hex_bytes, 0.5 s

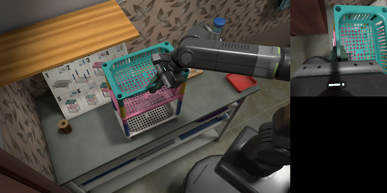R 9 637 454, -53 84 -8, -41 -17 90, 10. Camera 1000, -2 83 55, 100 2 0

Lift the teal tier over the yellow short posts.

80480080881580B80CA1D
